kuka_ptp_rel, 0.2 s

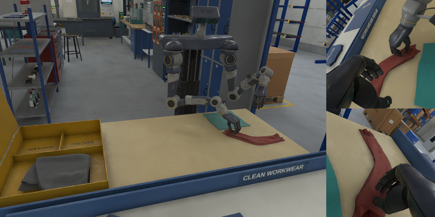R joints -28 10 -23 89 -5 -52 12, 394 142 29, 13 11 -98, 73 67 17, 12, tips 15 33 124, 21 61 125, 4 60 126, -13 61 122, -28 63 109. L joints 78 22 -38 118 59 -115 -50, 342 312 182, 0 0 -100, -71 70 0, 50, tips 15 -14 124, 21 -79 125, 4 -79 125, -13 -80 121, -28 -82 110. Torso joints 631. Base. Camera 1589 -740 809, -87 27 -41, 28 96 4

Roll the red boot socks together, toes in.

R: PTP_REL {A1 0.00, A2 0.09, A3 0.00, A4 -0.18, A5 0.01, A6 0.11, A7 0.00}
R: GRIP(12.2)
L: PTP_REL {A1 0.04, A2 -0.05, A3 0.08, A4 0.05, A5 0.03, A6 -0.07, A7 -0.06}
L: GRIP(50.2)
